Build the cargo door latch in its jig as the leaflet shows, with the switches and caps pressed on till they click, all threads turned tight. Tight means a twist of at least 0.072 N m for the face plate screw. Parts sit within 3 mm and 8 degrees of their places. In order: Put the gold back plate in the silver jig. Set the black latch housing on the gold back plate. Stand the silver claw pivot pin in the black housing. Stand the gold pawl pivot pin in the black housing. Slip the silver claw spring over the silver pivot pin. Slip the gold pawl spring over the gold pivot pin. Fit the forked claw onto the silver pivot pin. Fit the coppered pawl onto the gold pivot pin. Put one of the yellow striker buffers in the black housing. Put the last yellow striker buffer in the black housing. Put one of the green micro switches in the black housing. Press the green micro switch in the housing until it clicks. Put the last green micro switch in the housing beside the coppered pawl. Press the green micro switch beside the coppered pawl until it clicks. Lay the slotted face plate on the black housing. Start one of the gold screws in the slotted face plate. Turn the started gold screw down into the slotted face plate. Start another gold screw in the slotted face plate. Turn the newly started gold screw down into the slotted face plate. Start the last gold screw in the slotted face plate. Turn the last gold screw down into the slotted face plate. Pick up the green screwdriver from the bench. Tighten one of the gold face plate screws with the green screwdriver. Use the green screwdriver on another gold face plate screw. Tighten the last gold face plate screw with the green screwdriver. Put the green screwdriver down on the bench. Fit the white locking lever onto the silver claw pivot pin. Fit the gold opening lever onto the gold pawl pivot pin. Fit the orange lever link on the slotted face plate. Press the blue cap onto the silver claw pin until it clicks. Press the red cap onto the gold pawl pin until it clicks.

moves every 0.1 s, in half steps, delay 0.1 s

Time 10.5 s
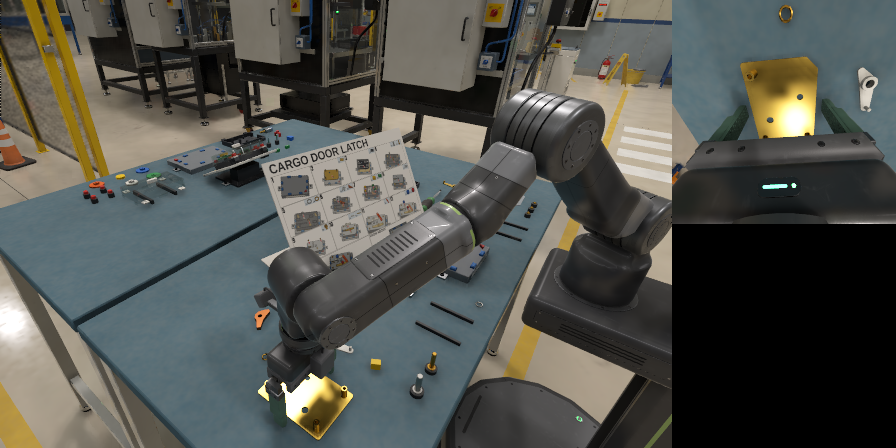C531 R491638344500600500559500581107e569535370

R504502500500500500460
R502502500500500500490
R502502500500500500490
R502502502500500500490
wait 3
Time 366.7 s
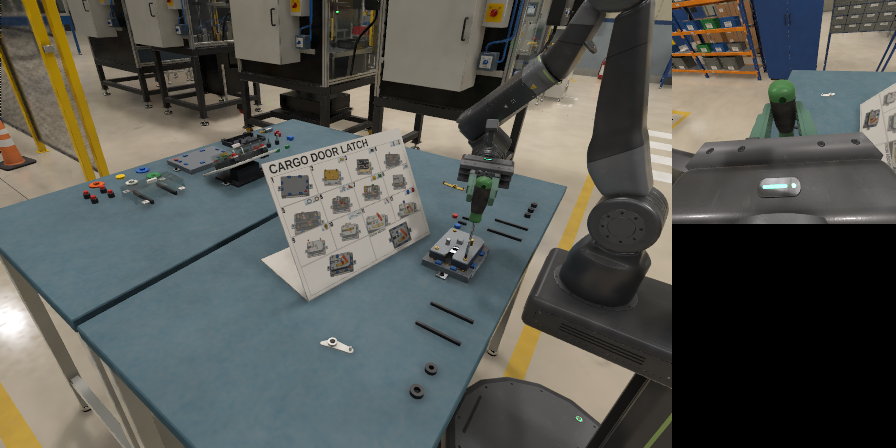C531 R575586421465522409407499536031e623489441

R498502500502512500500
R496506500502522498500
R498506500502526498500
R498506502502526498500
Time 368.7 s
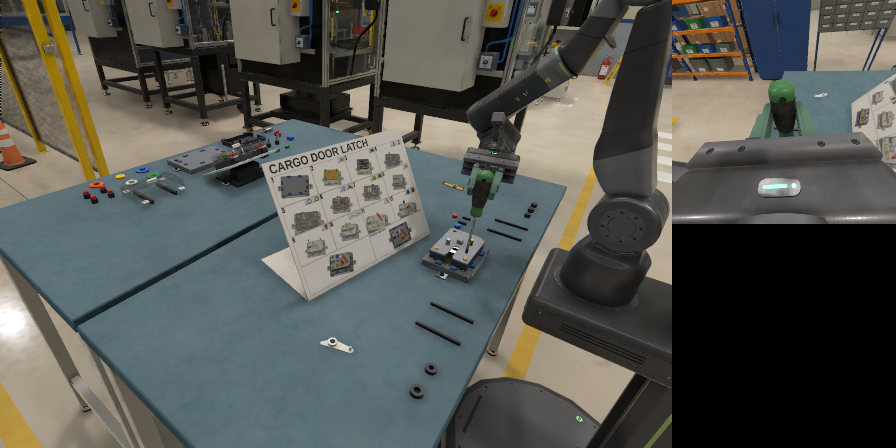C531 R575582421458524413410499543031e629487436

hold
hold
R502472500
R503450506502500498500
R507460529515500494500
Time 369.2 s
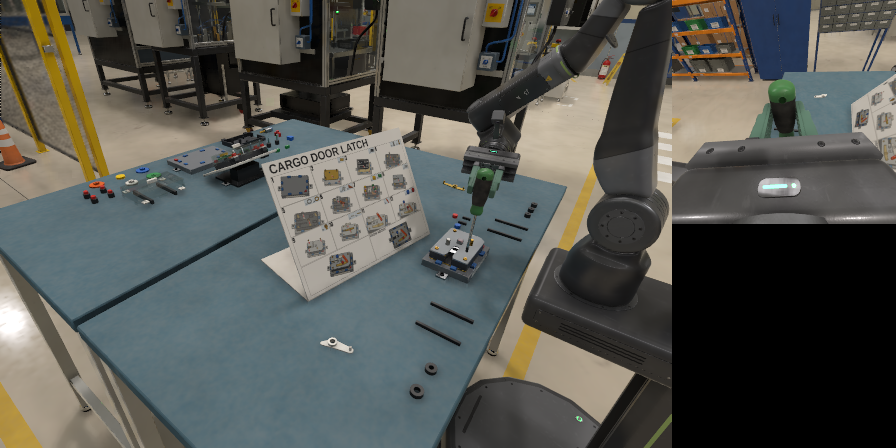C531 R575578422458524413410500543031e634485431

R510484557523500489500
R510500574528502485500
R509510576530502485500
R509516576532502486500
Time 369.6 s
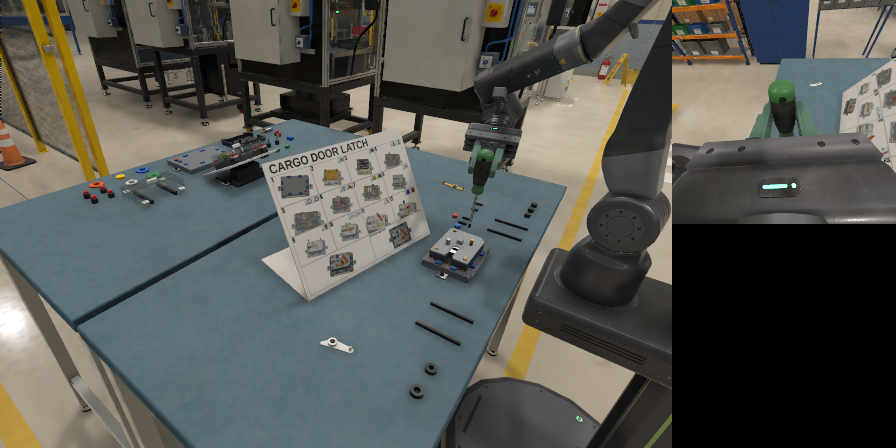C531 R577575434460543419410500544031e639484427

R511520578532502484500
R511522580532502484500
R511526582532502484500
R509530584532502484500
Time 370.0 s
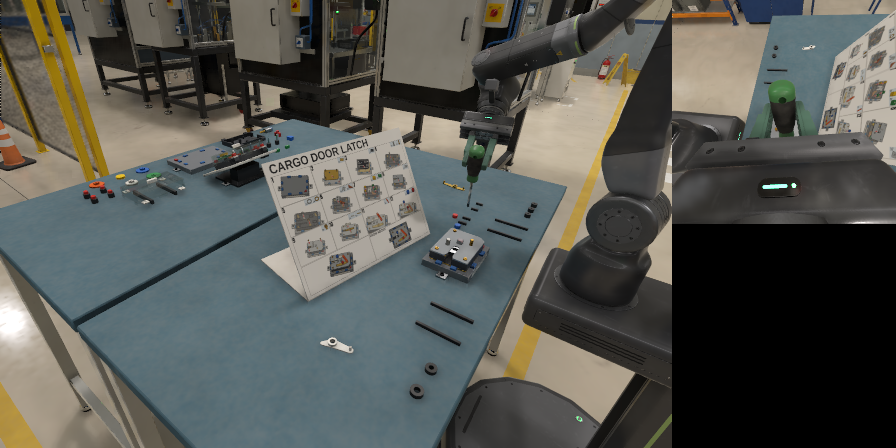C531 R579580452466565433411500545031e639484429

R507534583534502482500
R499544582538502480500
R489552581545502477500
R479564582549504473500
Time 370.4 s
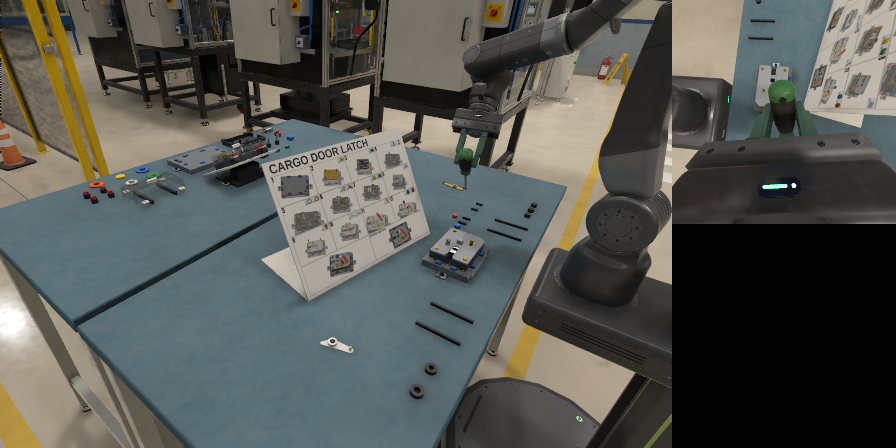C531 R579588470475585454412500547031e634485433

R472574585556504470500
R467586595560504467500
R465592597560504469500
R470596585549502473500
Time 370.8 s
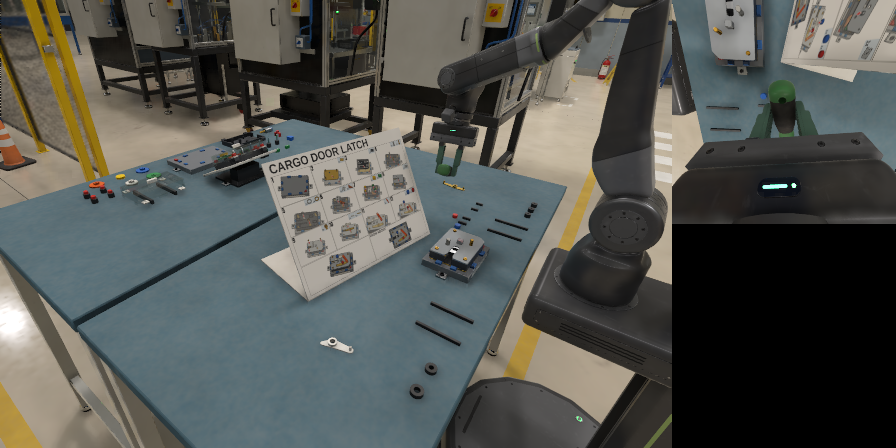C531 R573605490497600493413501549031e618490439

R480594566538500480500
R492582537523500489500
R499566510
R504556498
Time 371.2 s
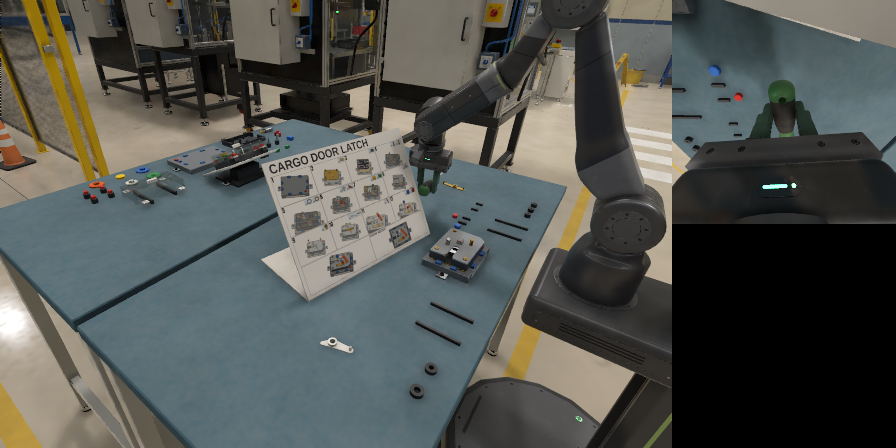C531 R569624503509598516414500550031e603498447

R502552498
R502546498
R502536498
R502518498
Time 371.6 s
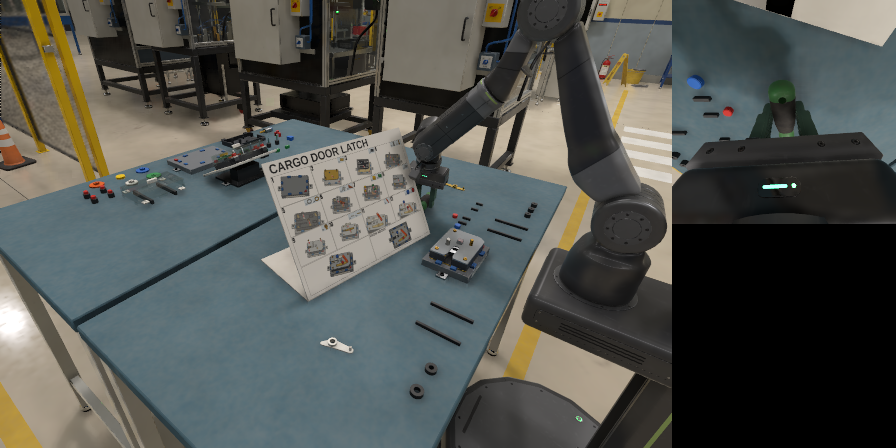C531 R569634502509598516413500550031e598502450

hold
hold
R502502498
R502506500
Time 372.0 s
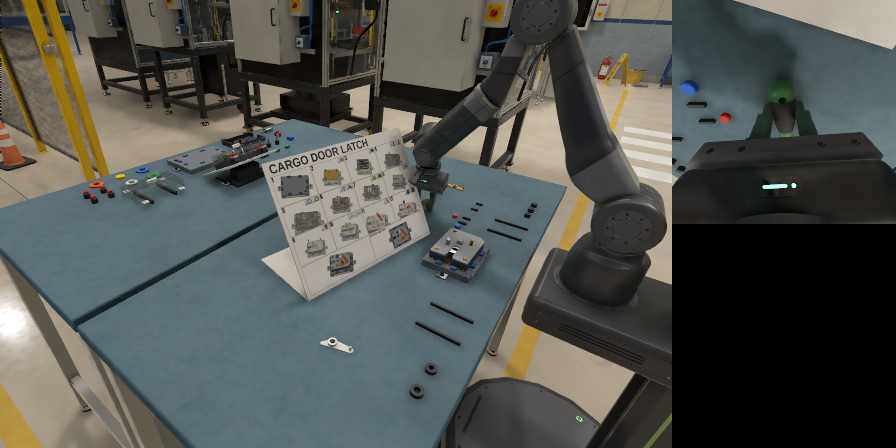C531 R569636502509598516413500550031e597503451

R500506500
R500508500
hold
hold
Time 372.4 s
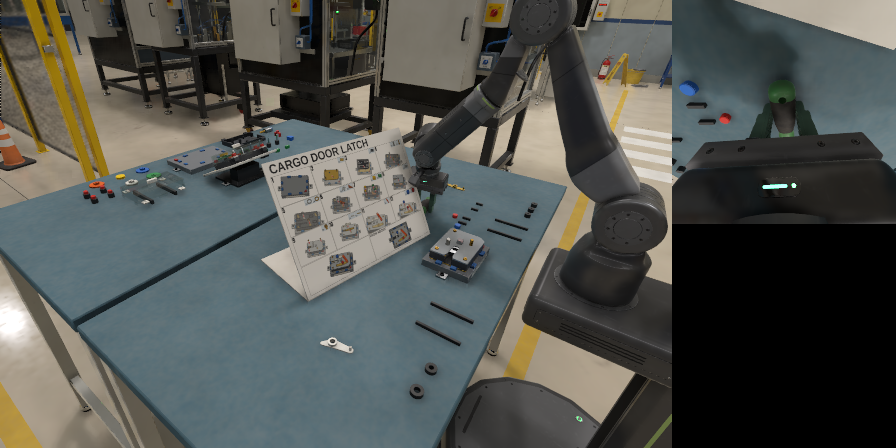C531 R569636502509598516413500550031e597504452

R500500500500500500500
hold
hold
hold
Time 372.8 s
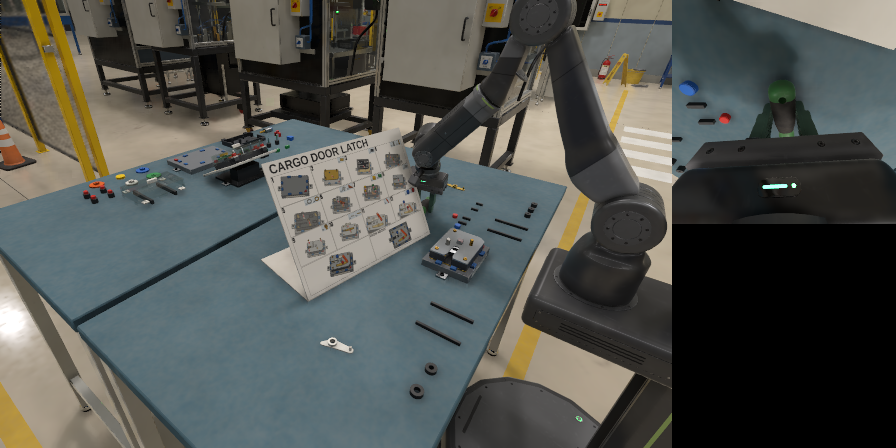C531 R569636502509598516413500550031e597504452

R502498498
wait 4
R500498500500500500514
hold
hold
R502498498
hold
hold
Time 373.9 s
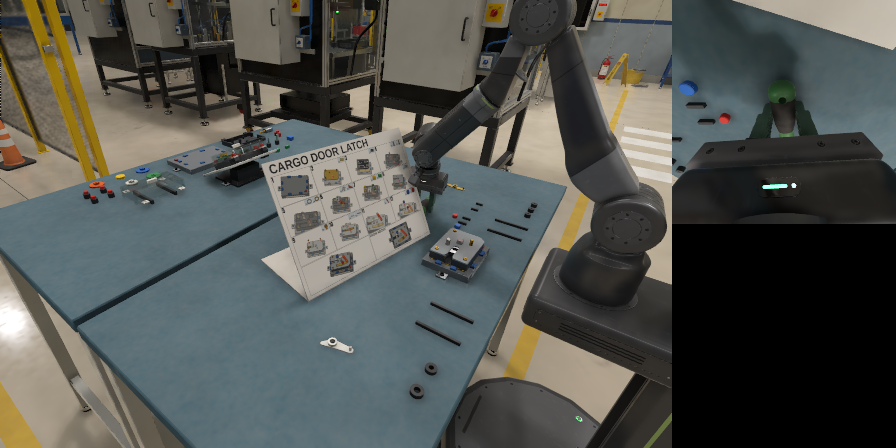C531 R569636502509598516413500550031e597504452

hold
hold
hold
hold
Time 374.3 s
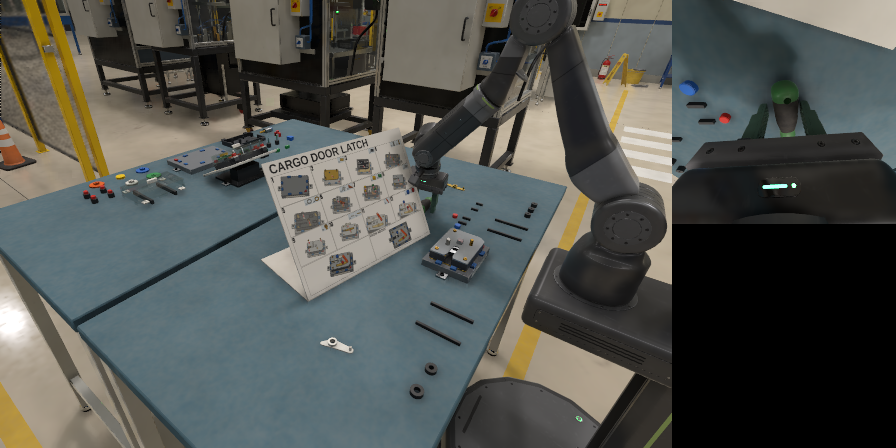C531 R569636502510598516413500550045e597504452

R502476498
R502450498
R502426498
R506410501
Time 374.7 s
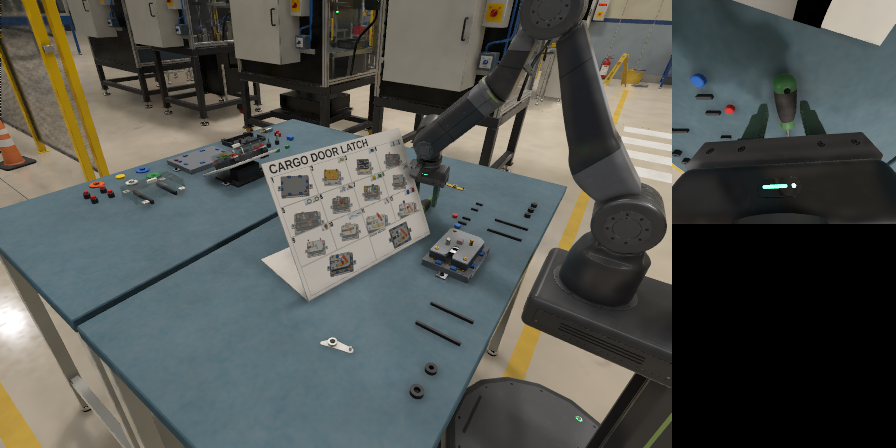C531 R569627502509598516413500550045e603499448

R526402505
R547402509498498502500
R567404512
R577406511496498502497
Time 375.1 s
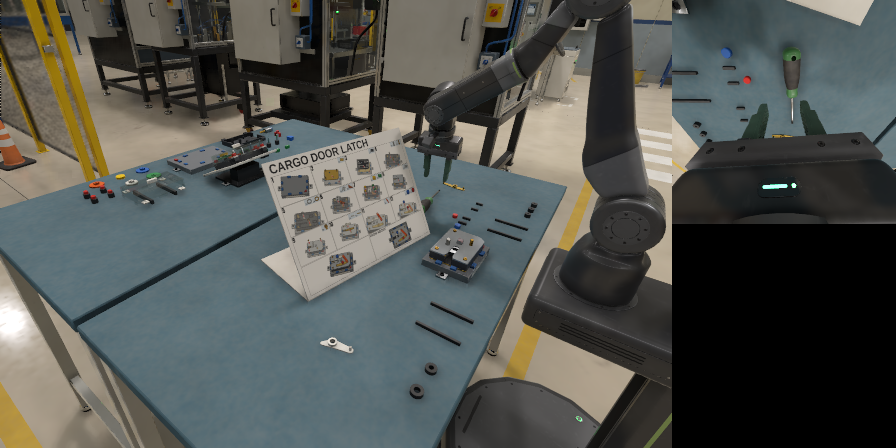C531 R576608504508598516413499549045e614492442

R576406501496496502500
R564408483496496502500
R524434444496496502500
R480468409496496502497
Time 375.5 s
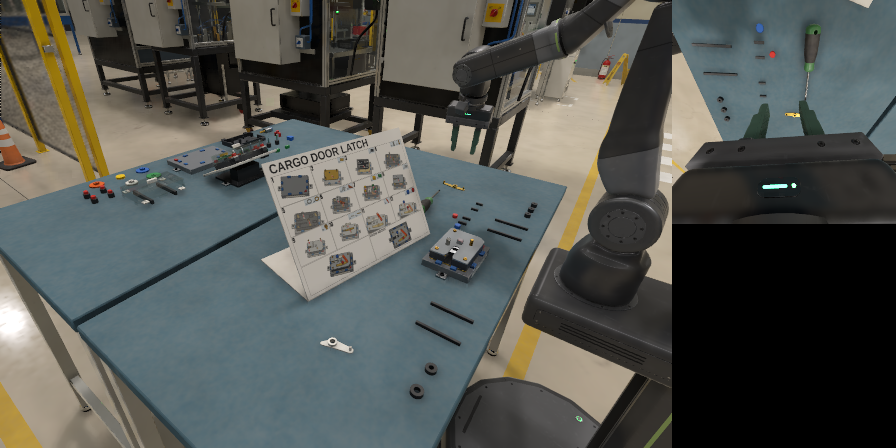C531 R591588502506599513412499547042e633485431

R450498396496496500500
R433518396496496500500
R427526397
R429528397496498502500
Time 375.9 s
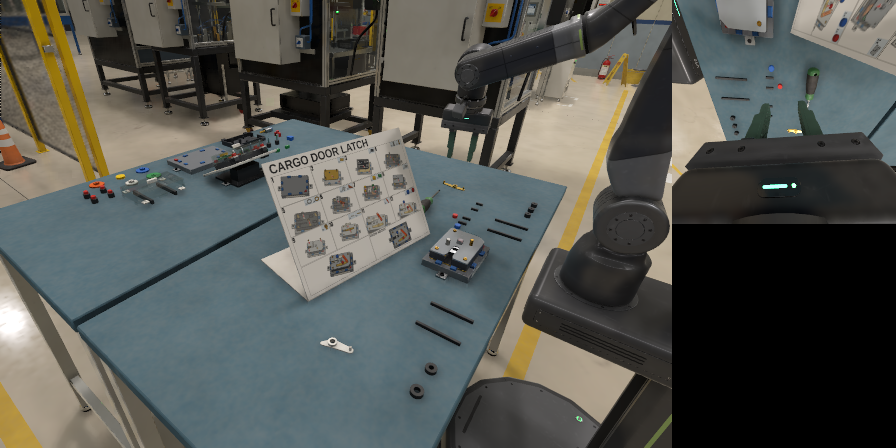C531 R580588480505599511410500544039e638484423

R429526397496498504500
R429526397496498504497
R427528395496496502500
R427528397496496502500
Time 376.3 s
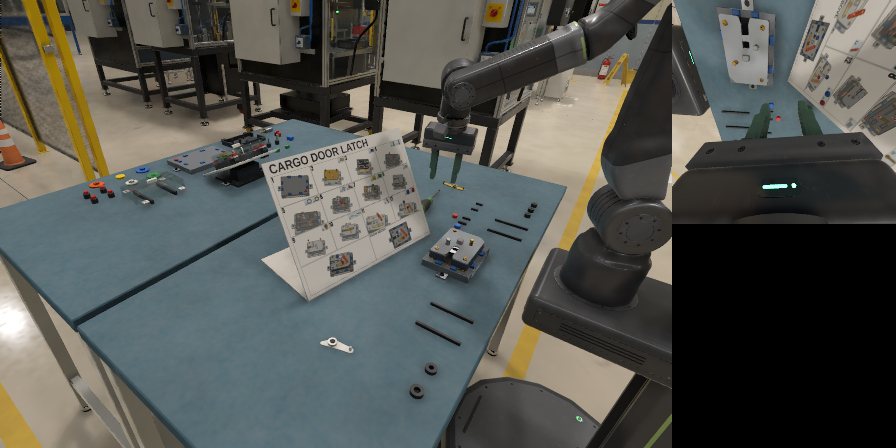C531 R562594455504600509409500542039e631484420

R427526397496498502500
R429526397496498502495
R429528395496498504500
R429526397496498504500
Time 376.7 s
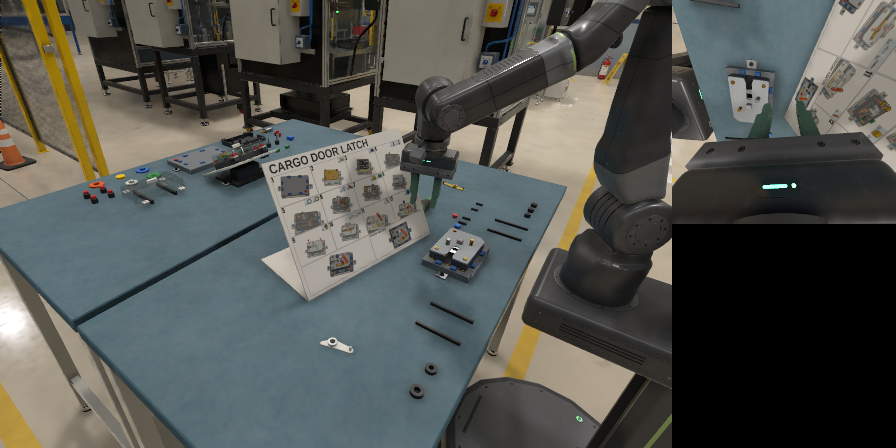C531 R547600432503600507409500541034e619487415

R429526397496498502500
R429528397496498502500
R429528397496498502500
R429526397496496504497
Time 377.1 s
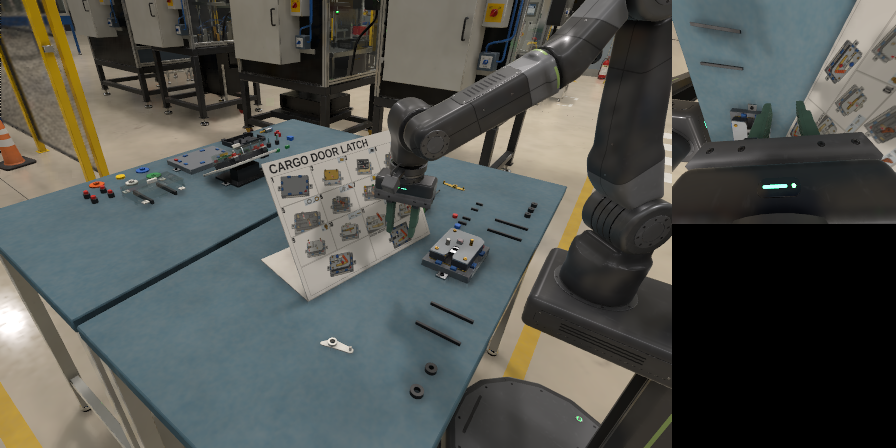C531 R532605410502600505408500539034e605493406

R429526397
R429526397496498502500
R429528395496498502500
R431528398496498502500
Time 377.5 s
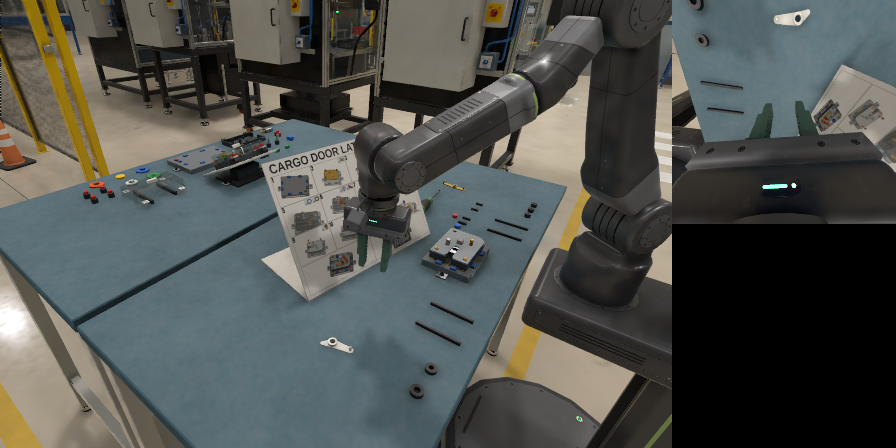C531 R516611388501600503407500537031e592501396

R431528398496498504500
R434534404496498504500
R452552430
R473568459498498502500
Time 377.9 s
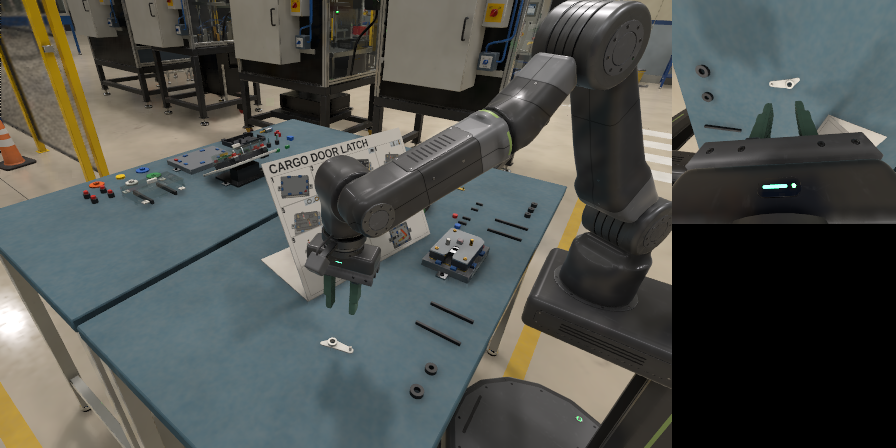C531 R503619368500600501407500536031e581513385

R488562481
R499544494
R502522498
R502508500
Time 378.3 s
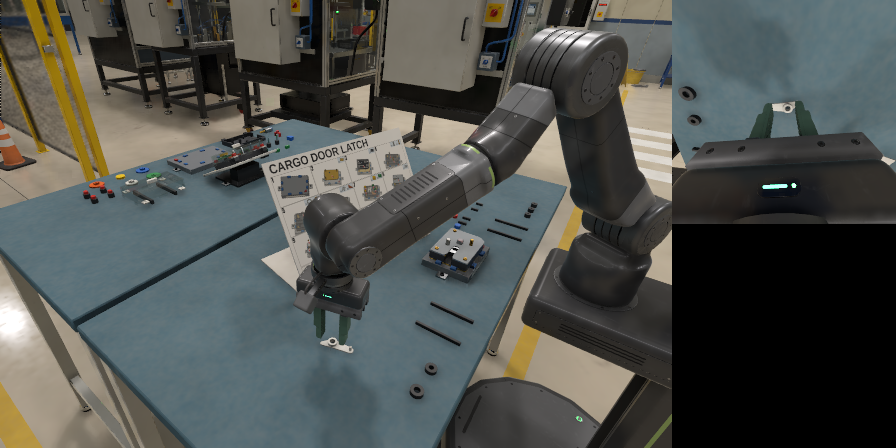C531 R501629366500600500406500535031e577519382

hold
hold
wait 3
R504496502
hold
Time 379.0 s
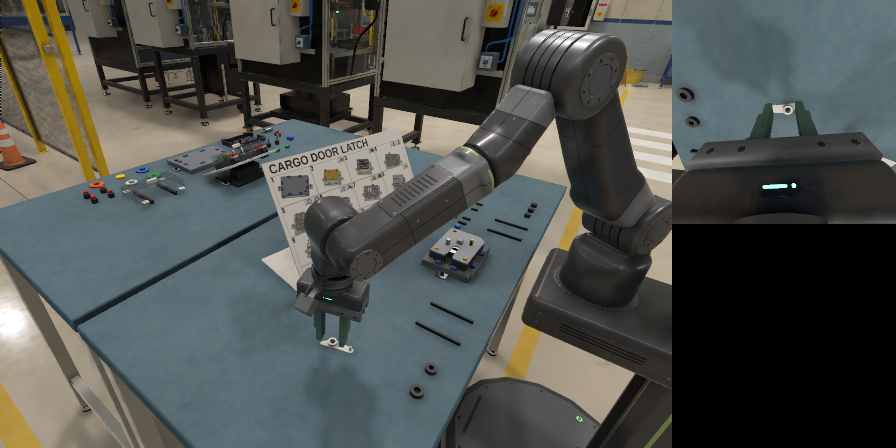C531 R501629366500600500406500535031e576519382

R502498502
hold
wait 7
R502512516500494500500
R505528529500486500500
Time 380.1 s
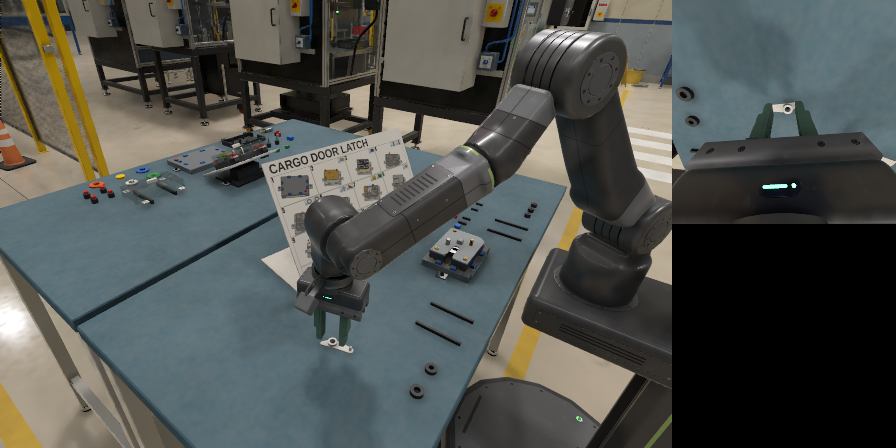C531 R501629366500600500406500534031e576519383

R503534525500488500500
R503528512
R504516504
R502504500
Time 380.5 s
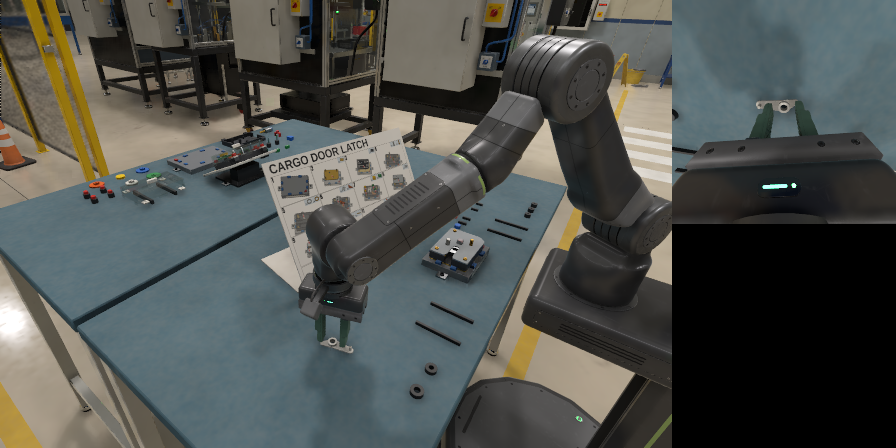C531 R501636370500600500404500528031e574521384

hold
R502498500500500500469
hold
hold
hold
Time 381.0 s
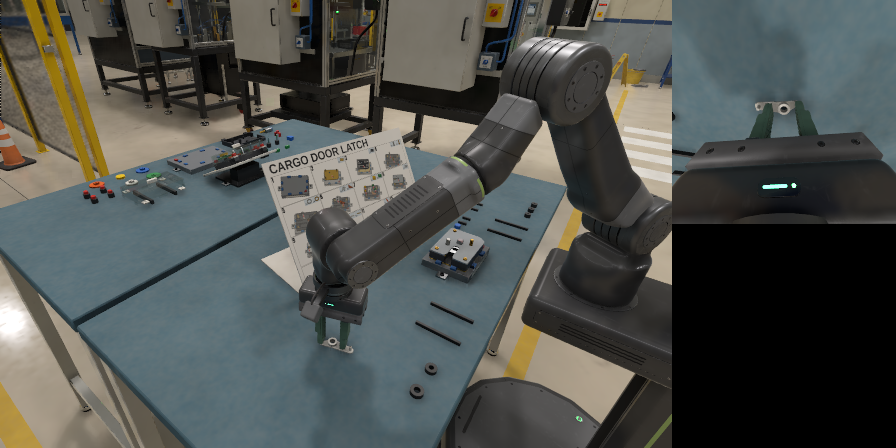C531 R501637370500600500404500528024e574521383

hold
hold
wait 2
R502470500
R504440502500498500500
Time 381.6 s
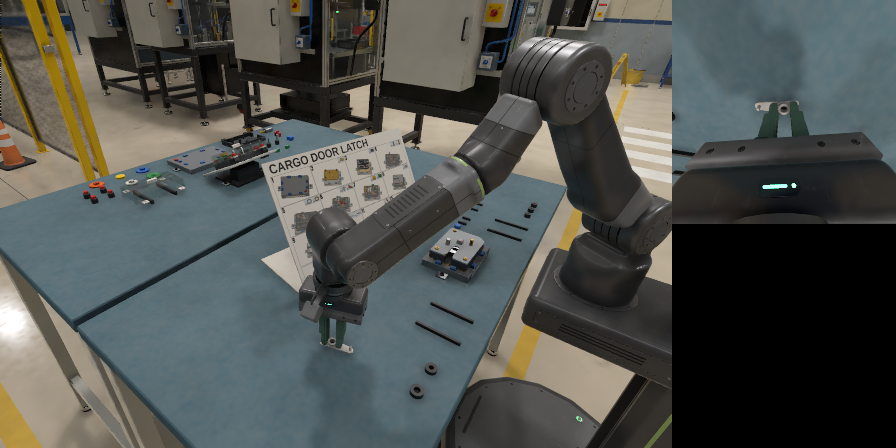C531 R501634370500600500404500528016e575520384

R513418510500494500500
R526414523500486500500
R553438548500470500500
R578472573500456500500
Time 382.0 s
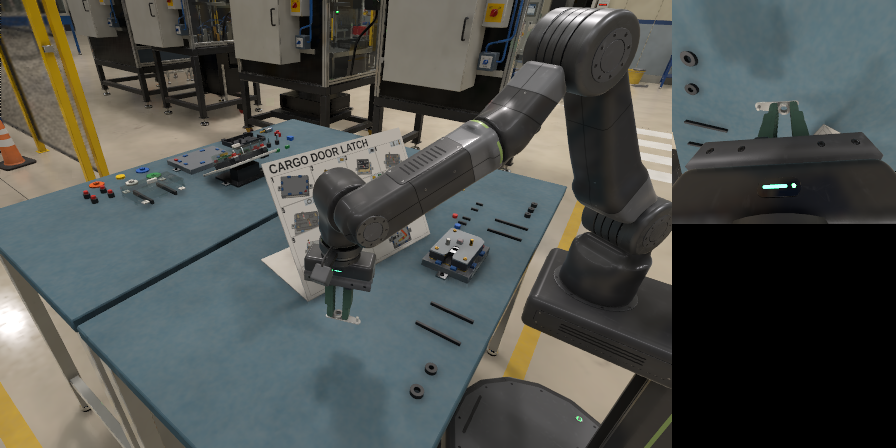C531 R505619374499600500402499520016e581512387

R589490585500450500500
R593494585500448498500
R593496585502446498500
R593498587502446500500
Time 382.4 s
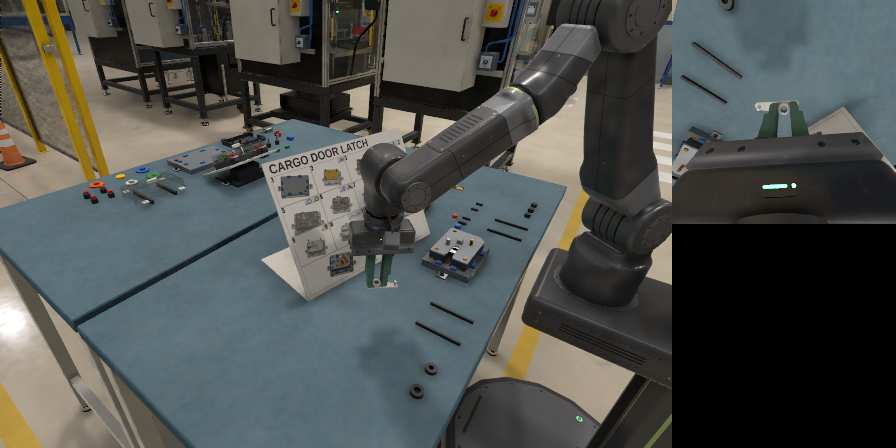C531 R527617395500600500403500476016e597498400

R593498587500446500500
R593496585500446500500
R593496585502446500500
R593498587502446498500
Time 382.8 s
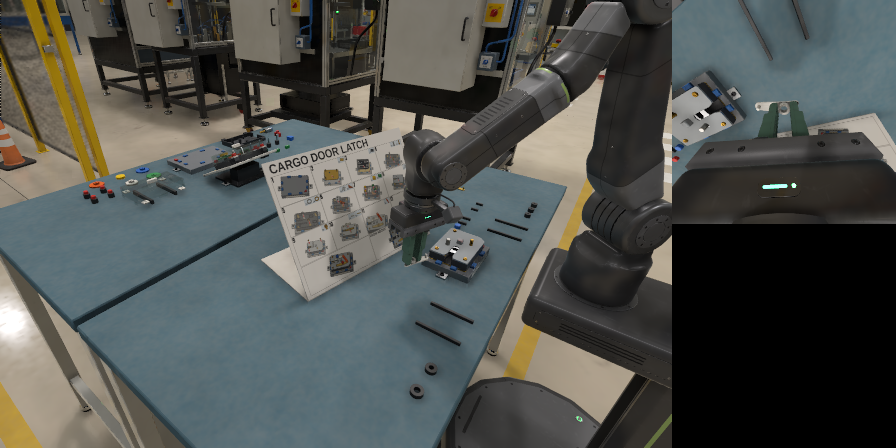C531 R547617414499600500421499439016e610490409

R591498587500448498500
R589498585500448500500
R582498578502452500500
R571498566502460500500
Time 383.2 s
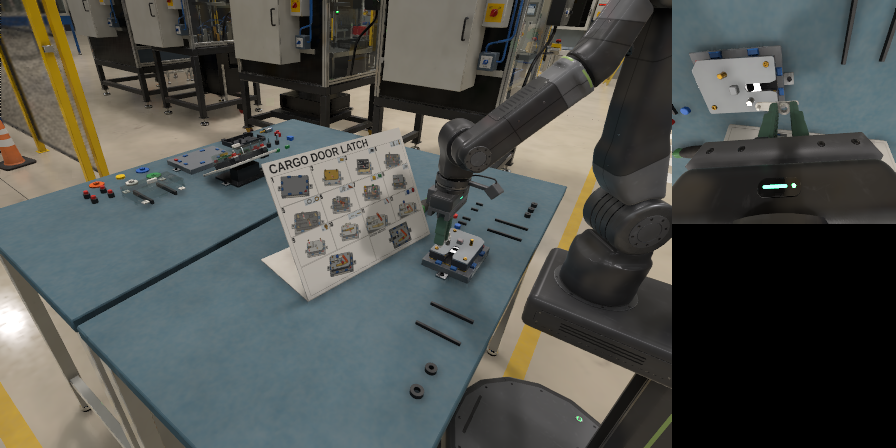C531 R566616432499600499450499413016e622486416

R547508546502472498500
R525516525502484498500
R509512509
R502504502500498500500
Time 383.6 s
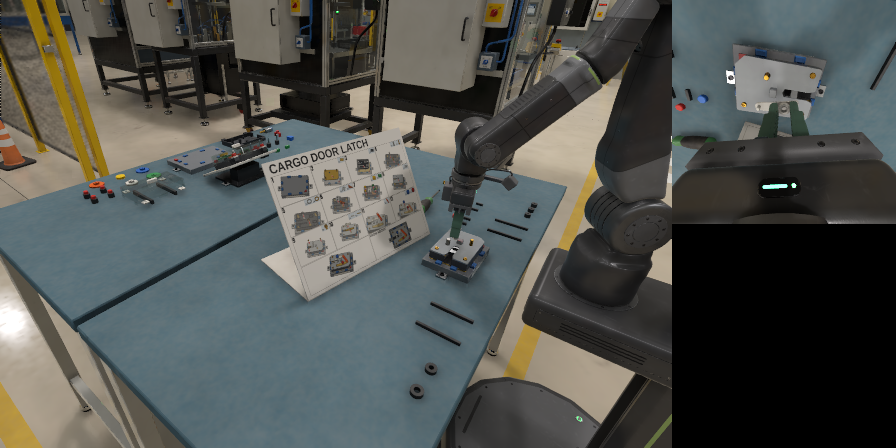C531 R573619439500600500463500407016e624486418

hold
hold
R502498500
hold
hold
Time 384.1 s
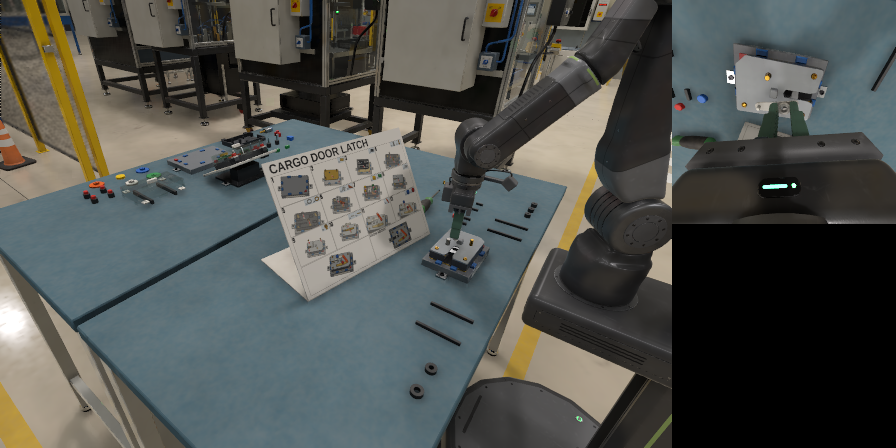C531 R573619439500600500463500407016e624486418

hold
hold
hold
hold
R500500500
hold
R500500500
R500500500
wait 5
R500500502
R496504504
R494506503
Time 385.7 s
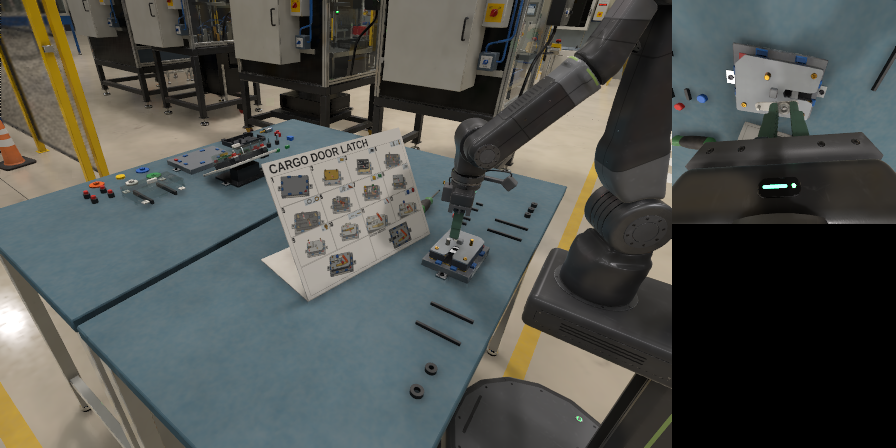C531 R573619439500600500463500407016e624486418

R494504503500502500500
R494504503
R494504503
R494506503
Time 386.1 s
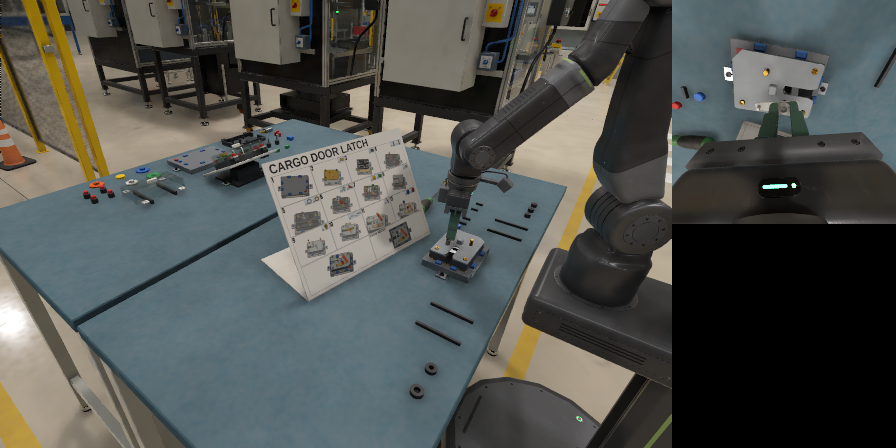C531 R571620440500600500462500407016e620487419

R498508502
R500508500
R502508500
R502510500
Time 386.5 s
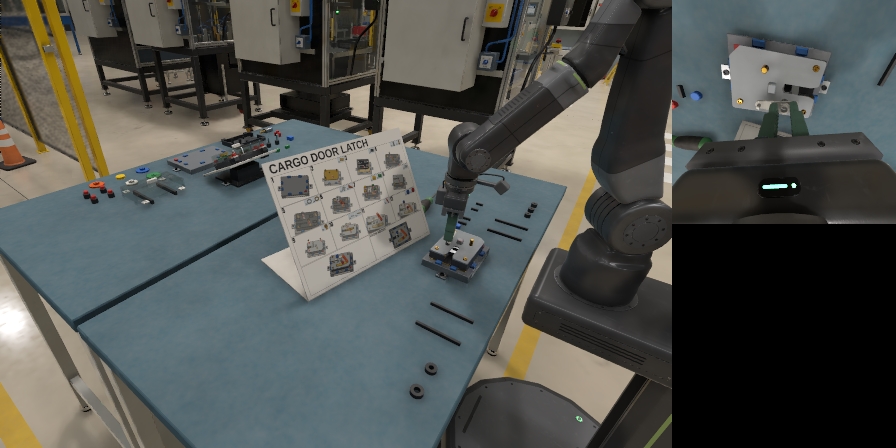C531 R570622440500600500462500407016e619487419

R500500500
hold
hold
hold
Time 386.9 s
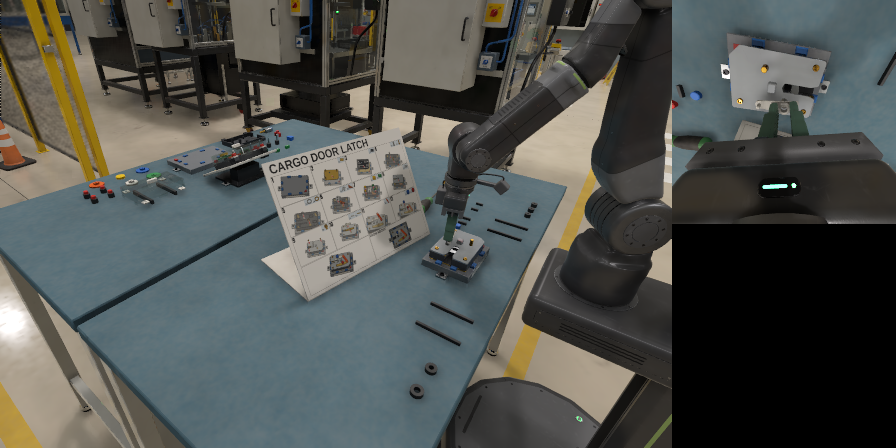C531 R570622440500600500462500407016e619487419

R502500500
hold
hold
hold
R502502500
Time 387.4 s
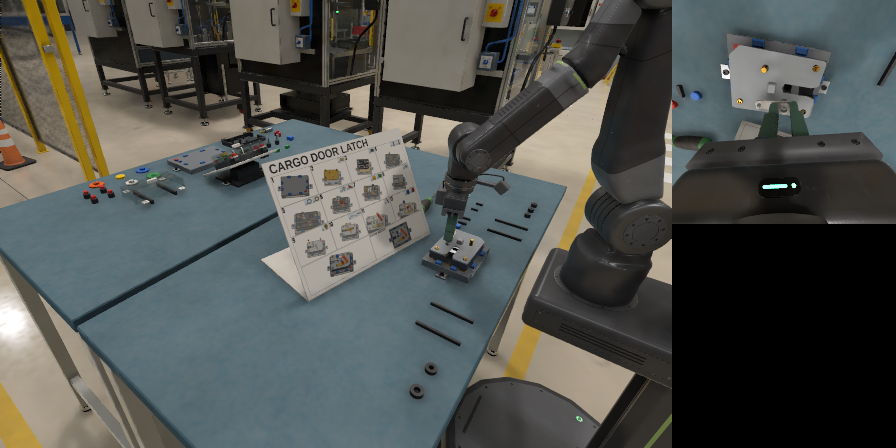C531 R570622440500600500462500407016e619487419

R502504500
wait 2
R502506500
hold
R500504500
hold
R502504502
R504504502
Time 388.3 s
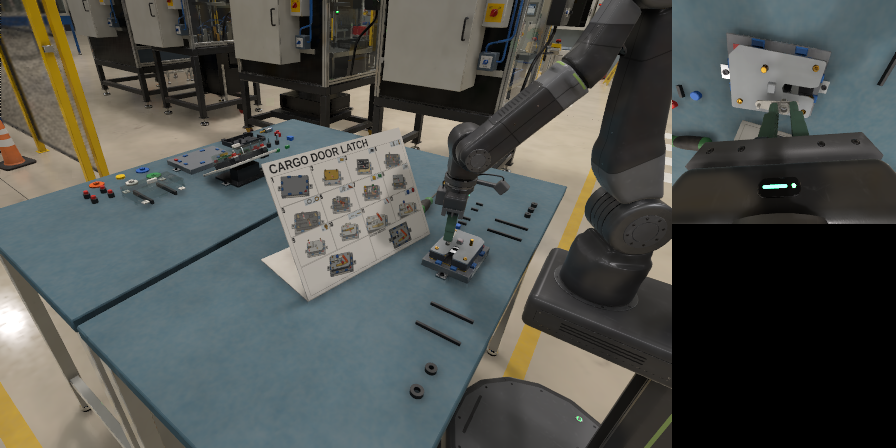C531 R570622440500600500462500407016e619487419

hold
R504506498
hold
R502504498
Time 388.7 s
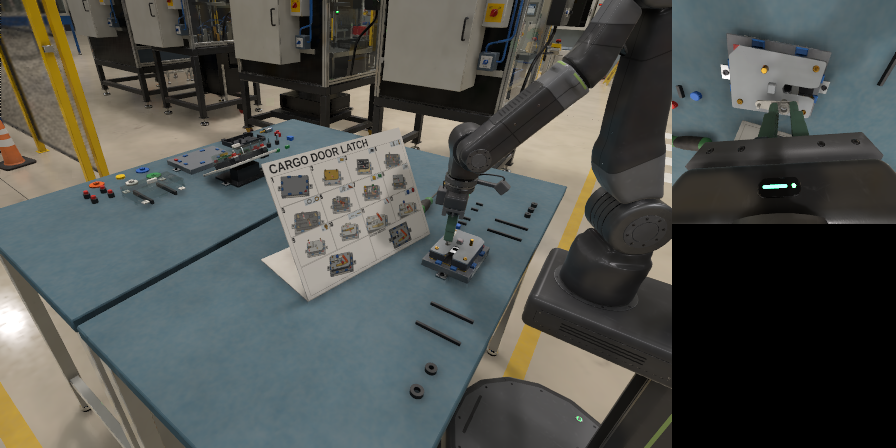C531 R570622440500600500462500407016e619487419

hold
hold
R502502500
R502504500
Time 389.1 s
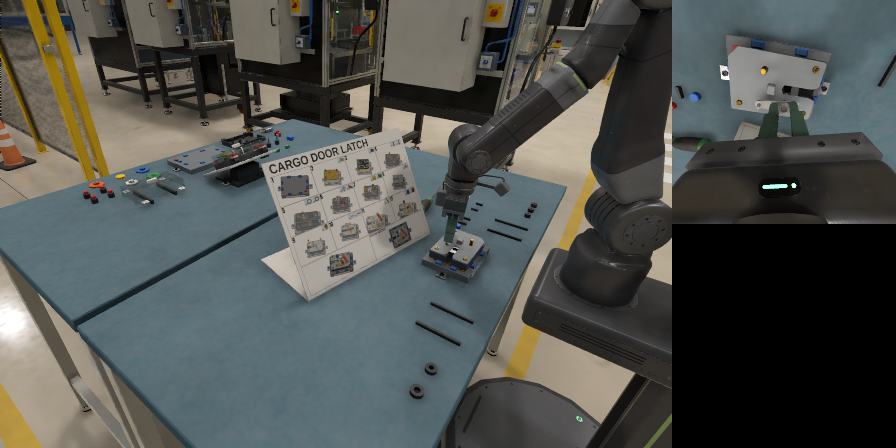C531 R570622440500600500462500407016e618487419

R502504500
R502504500
R502506500
R502506500
